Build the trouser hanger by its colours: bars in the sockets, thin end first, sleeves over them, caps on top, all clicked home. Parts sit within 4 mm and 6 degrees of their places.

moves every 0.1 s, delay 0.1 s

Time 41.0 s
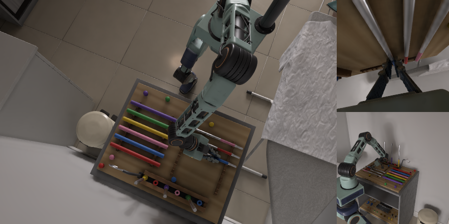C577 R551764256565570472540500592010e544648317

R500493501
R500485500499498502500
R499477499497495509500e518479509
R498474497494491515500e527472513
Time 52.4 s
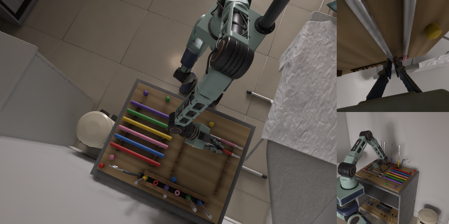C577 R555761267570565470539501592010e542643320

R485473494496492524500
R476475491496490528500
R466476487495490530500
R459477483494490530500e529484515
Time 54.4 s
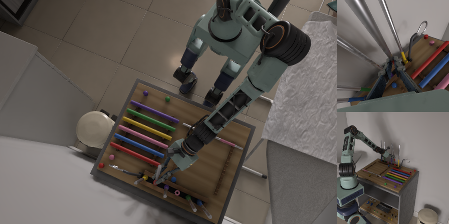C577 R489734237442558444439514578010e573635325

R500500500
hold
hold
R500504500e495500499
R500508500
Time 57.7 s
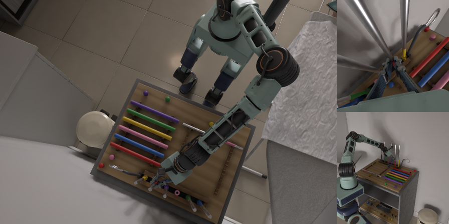C577 R486744231449576461440501580010e575652315

R500500500
R500498500
hold
hold
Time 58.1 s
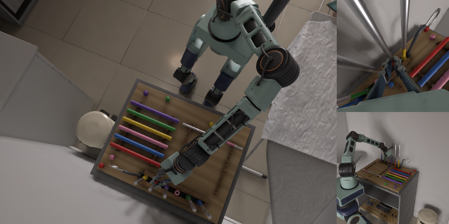C577 R486744231449577461440501580010e575651316

R501498500500500500513
hold
hold
hold
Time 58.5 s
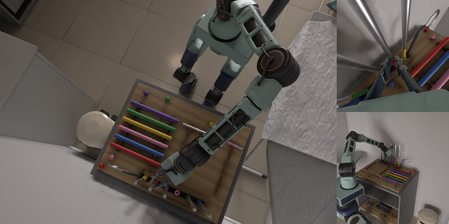C577 R486743231449577461440501580023e576651316

R500501501
R505501504
R511500508
R518500514500501497500
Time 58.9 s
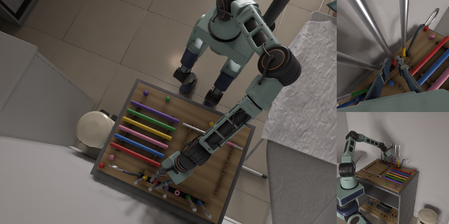C577 R488743232449577461440501580023e576651316

R523500518501503493500
R524501519502507486500e503486508
R525502519503511478500e492486506
R530503523504514473500
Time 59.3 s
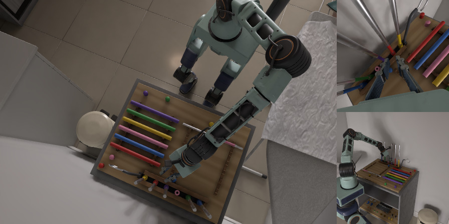C577 R498743240459584466447508584023e579644320

R537503527504514471500
R545503530504514471500
R551504532504515471500
R554505533504515470500e488482512
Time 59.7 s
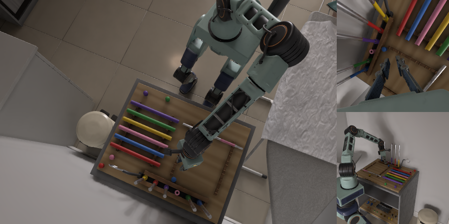C577 R515745252491597476472521594023e573636324

R555506533504514471500
R555507533504514470500
R554507532504514470500
R549508529504514470500e481498501
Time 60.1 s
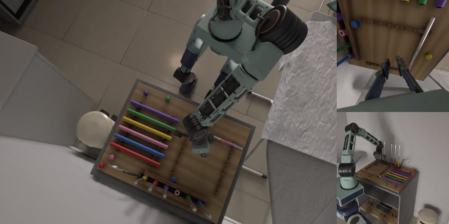C577 R539747266528593478503522598023e568628330

R544510525504514470500
R535512520505514470500
R525511514504514472500
R515509508503510479500
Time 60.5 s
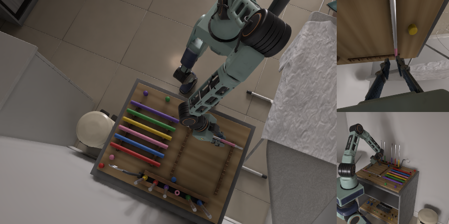C577 R556751276560575474530509595023e558629328

R507506504502507485500
R502503501
R500501501500501498500
hold
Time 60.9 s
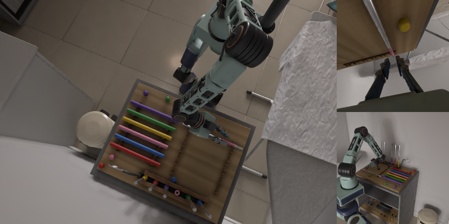C577 R559753277571564470539500592023e550635324

R500500500
hold
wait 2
R500510500
R500520499
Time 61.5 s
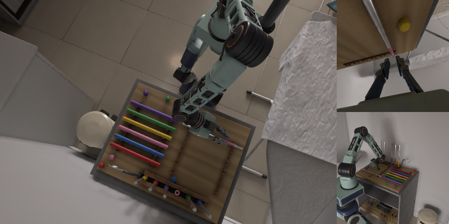C577 R559753277571564469539500592023e550635324

R500523499e498518488
R500519500e499516490
R500514500
R499509500
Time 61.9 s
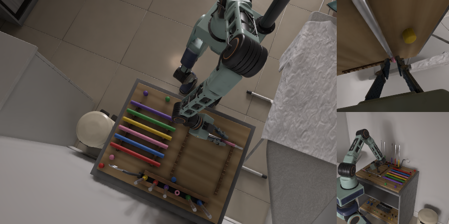C577 R560763277571564470539500592023e549642320

R499505500
hold
R500501500
R500500500500500500477
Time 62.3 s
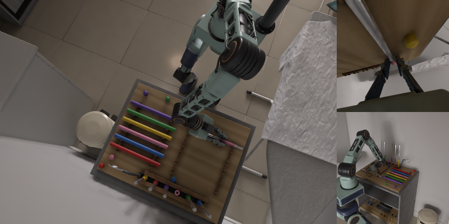C577 R559764277571564469539500592023e548644319

hold
hold
hold
hold
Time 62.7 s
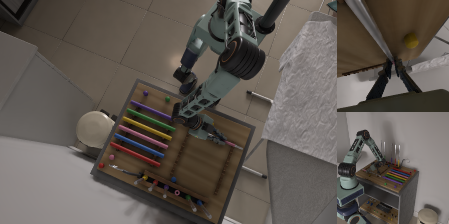C577 R559764277571564469540500592011e548644319

hold
hold
hold
R500493500
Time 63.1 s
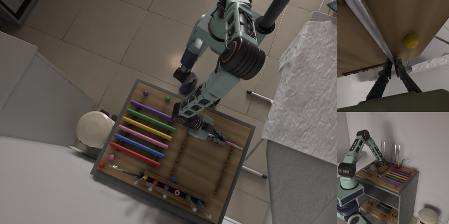C577 R559764277571564469540500592010e548644319

R500485500500499502500
R498478498498497509500
R495473495497494516500
R489473489496492524500
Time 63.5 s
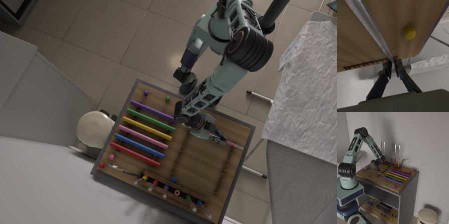C577 R559757276566569470536506593010e551638322

R483476484495491528500e539469526
R477477477495490530500
R472478471495490530500
R467479465494490530500
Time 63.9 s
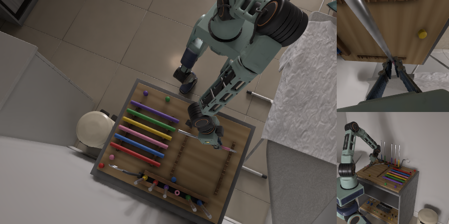C577 R551747269536589472516524596010e566624333

R465480463494490531500
R464482461494490531500e530510498
R462483459494490531500e531516493
R463487460494490530500e528521490
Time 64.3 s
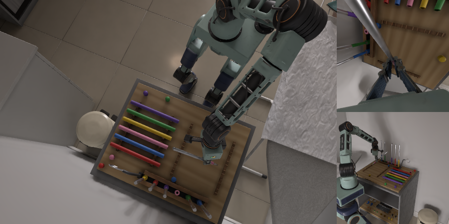C577 R535738253499594467489533594010e578624335

R464489461494490531500
R468493464494490531500
R471495466494489531500
R476499472494490530500
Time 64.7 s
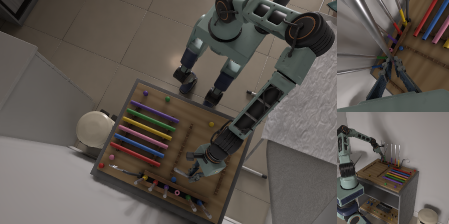C577 R520734236464583457460529587010e589635330

R481502478494490529500
R489504485495492523500
R494504492497495515500
R496503497499498508500
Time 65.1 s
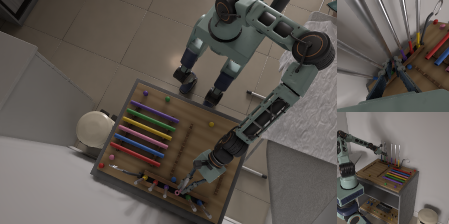C577 R513734227443561445441516579010e600648326

hold
hold
hold
hold
hold
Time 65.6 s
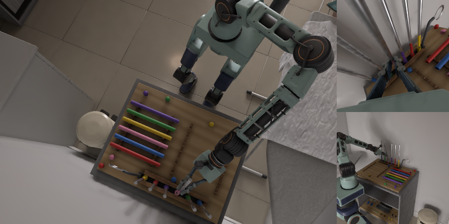C577 R512734227441558444440514578010e603652326

hold
R499501501
hold
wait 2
R499504500
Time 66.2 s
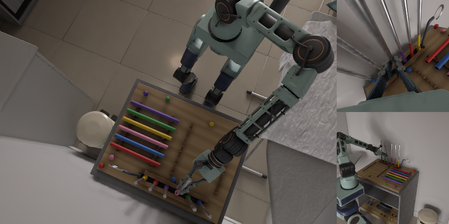C577 R512735227441559444440514578010e602652326

R499508501
R499508501
R500506501
R501504502
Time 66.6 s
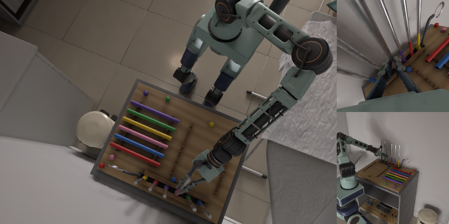C577 R512737228441558444440514579010e602653325

R501503502
R501503503
R500502502502500499500
R498500496508500496500
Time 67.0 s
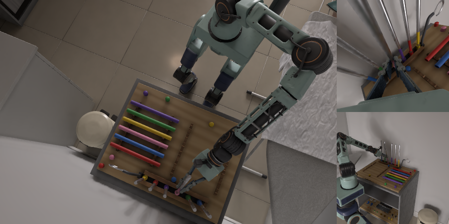C577 R512739228441558444439514578010e602653325

R494499489514500494500
R492500484517500493500
R492502484515500494500
R494502490510500496500
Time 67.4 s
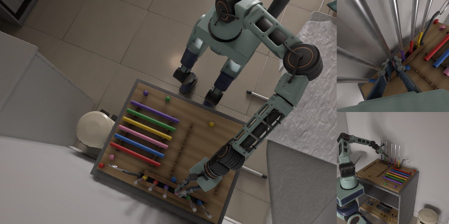C577 R510738223447574458441503580010e596655321

hold
hold
hold
hold
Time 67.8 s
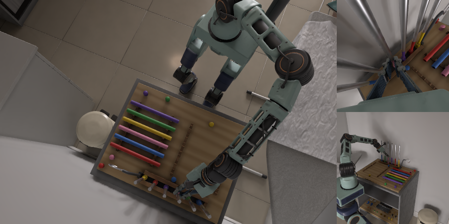C577 R509739222449577462441501580010e590657318

hold
R500499499
hold
hold
hold
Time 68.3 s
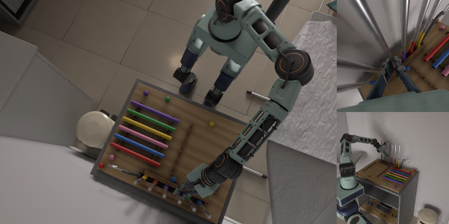C577 R509739221449577462441500580010e590657317

R500506499499500501500
R500511499
R501514500
R501513501
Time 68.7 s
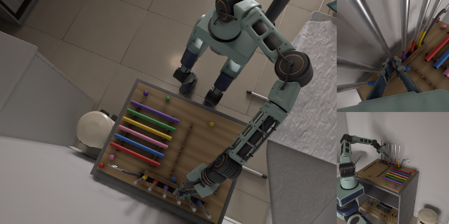C577 R509742221449577462441500581010e591659317

R501513501501500499500
R502516501502500498500
R502519501502500497500
R502521502
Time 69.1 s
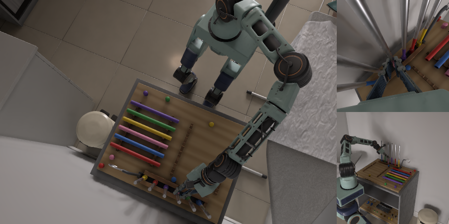C577 R509743221448576461441501580010e591661316

R502520502503500497500
hold
hold
hold
R501511501502500498500e500503499
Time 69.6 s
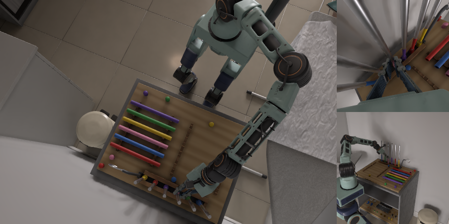C577 R509743221448576461441501580010e591661316

R500503501502500499500
R500499500
R500498501501500500500
R500497501
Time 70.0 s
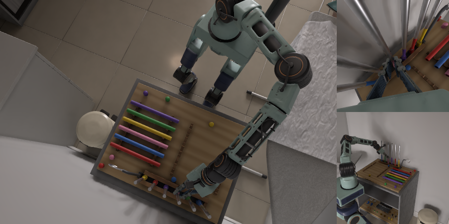C577 R509743221449577462441501580010e591661317

R500497500500500500500
hold
hold
R500499501
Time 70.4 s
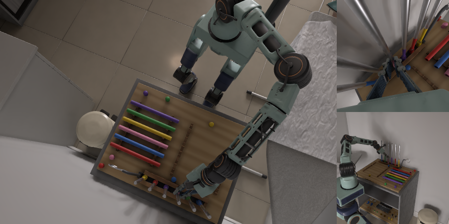C577 R509743221449577462441500580010e591660317

hold
hold
R501499500
R501499500500500500513
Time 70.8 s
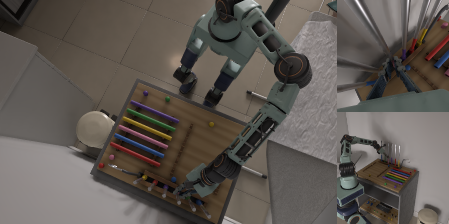C577 R509743221449577462441501580010e591660317

hold
hold
hold
hold
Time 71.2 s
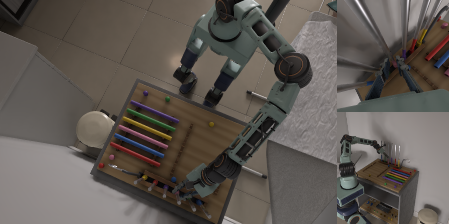C577 R509743221449577462441501580023e591660317

R504500504
R509499508
R515499513500501498500
R518500517500503495505
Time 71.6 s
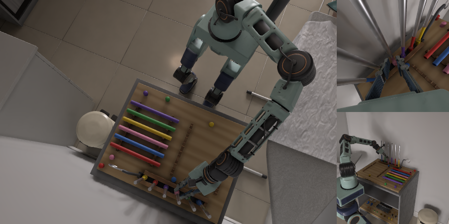C577 R512743223449577462441501580023e593659318

R510501519501508487500
R497502520502512479500
R478503522502515474500
R467503524502516471500
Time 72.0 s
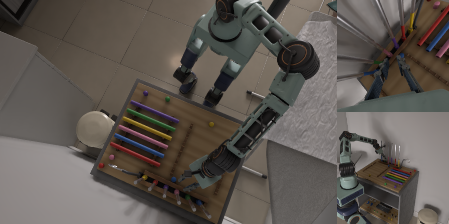C577 R514743232463588469454512588028e590651320

R458503526501516470500e428488492
R451504527501516471500
R448506528501516471500
R446507528501516471500
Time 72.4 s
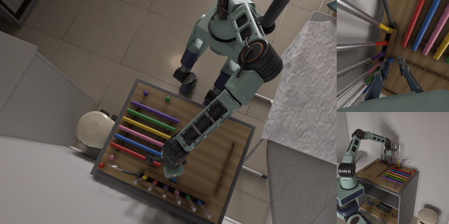C577 R496745243497597475485524596028e560645317

R448508526501516471500
R454510523501516471500
R462512519501516471500
R471513514501516472500
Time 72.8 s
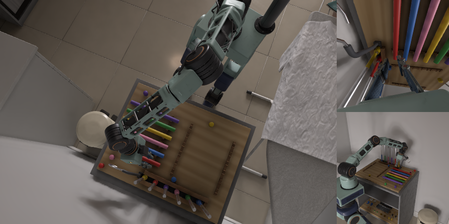C577 R475748253533591474519521596028e524656320

R483511509501513478500
R492509505500509485500
R498505501500505492500
hold
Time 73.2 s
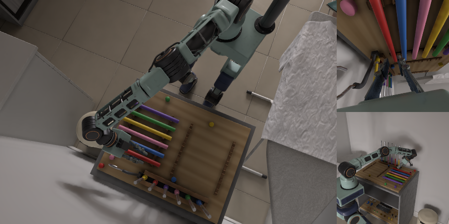C577 R468752257553578468539511591028e501676329

hold
hold
hold
R500510499
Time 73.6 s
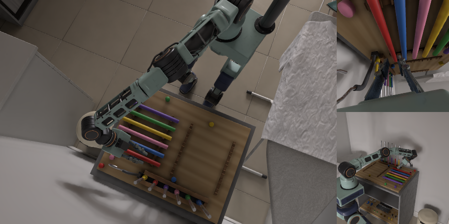C577 R468752257553578467540511591028e500678329

R501519498
R501522499499499500500
R500519499
R499514500500500500500
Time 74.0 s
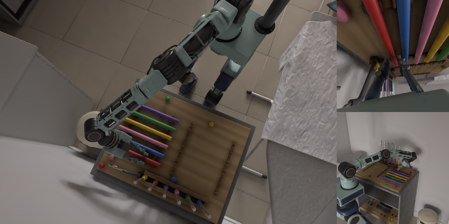C577 R468760256554578467539511591028e499683330

R500510500
R500505500
hold
hold
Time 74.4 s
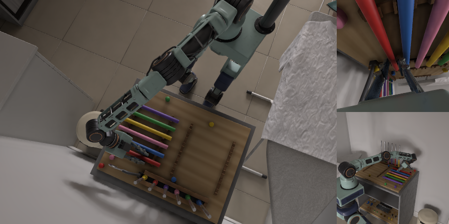C577 R468763256554578468539511591028e498687330

R500500499500500500487
hold
hold
hold
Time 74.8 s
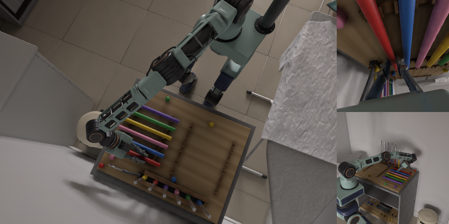C577 R468763256554578468539511591018e498687330

R500500500500500500495
hold
hold
hold
R500493500500500501500
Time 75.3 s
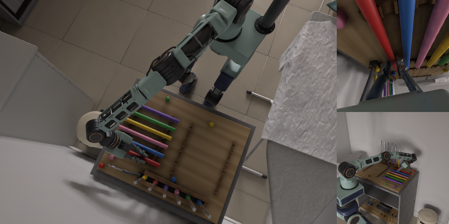C577 R468763256554578468539511591018e498687330

R500484500499499502500
R501470499498496508500e520459488
R502458499496493515500e534439483
R505446497495490520500e545430486
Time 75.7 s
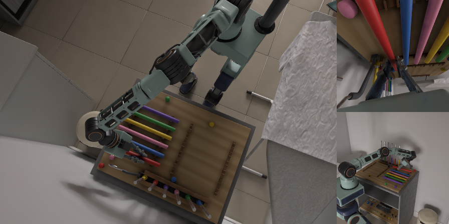C577 R468754256549581467535517592018e501678328

R507442496495488523500e549433493
R507441494495488523500e549440500
R509439493494489522500e547447506
R509440492495490520500e543455510
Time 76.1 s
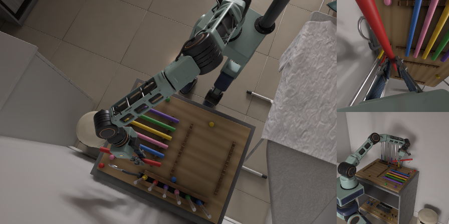C577 R471729254525590465511533594018e522648325

R510439490495490520500e540460513
R510440489495490520500e538465516
R511440488494490520500e536469518
R510441487494490520500e534473518
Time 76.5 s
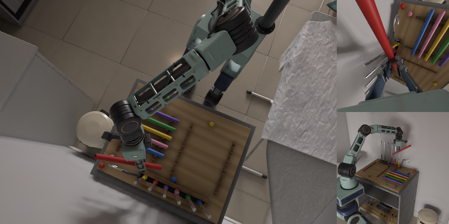C577 R475703250503591459485541590018e540630330

R509441484494489522500
R509446482493488524500
R507451480492487525500
R504463480492487526500
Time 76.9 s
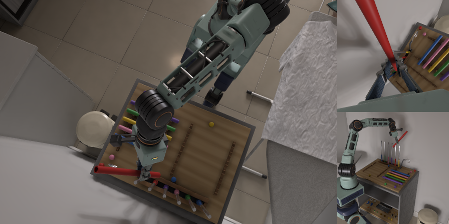C577 R479678243480583448456539581018e554619339

R501475479492488525500
R499488483494491520500
R498496489496494513500
R498500494498497506500
